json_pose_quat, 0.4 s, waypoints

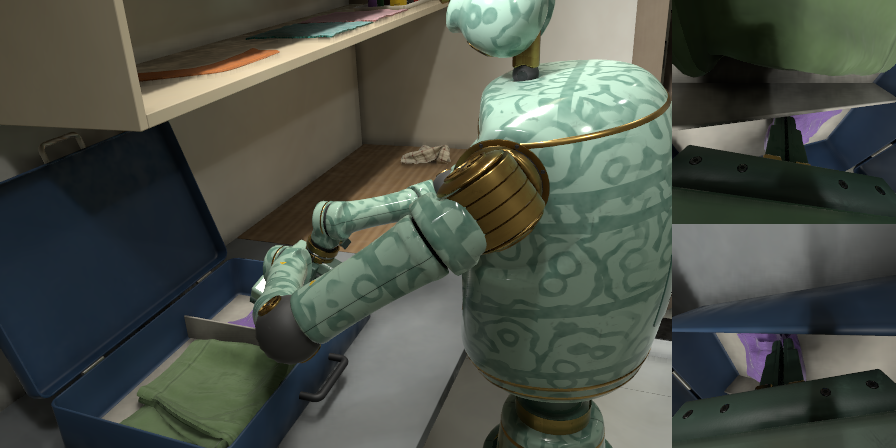R 540 -91 50, 43 9 -90, -90 -1 -43, 3. L 537 22 50, 41 -31 -85, 90 1 43, 2. Base. Camera -100 975 748, 41 -82 -39, -91 -42 -9
{"right": {"position": [0.540, -0.091, 0.050], "rotation": [0.185, -0.700, 0.679, -0.126], "gripper": 0.003}, "left": {"position": [0.537, 0.022, 0.050], "rotation": [0.266, 0.702, 0.659, 0.046], "gripper": 0.002}, "base": [0.000, 0.000, 0.000]}

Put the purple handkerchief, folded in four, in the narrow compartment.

{"right": {"position": [0.526, -0.092, 0.049], "rotation": [0.168, -0.702, 0.683, -0.107], "gripper": 0.005}, "left": {"position": [0.524, 0.022, 0.049], "rotation": [0.247, 0.703, 0.667, 0.028], "gripper": 0.000}}
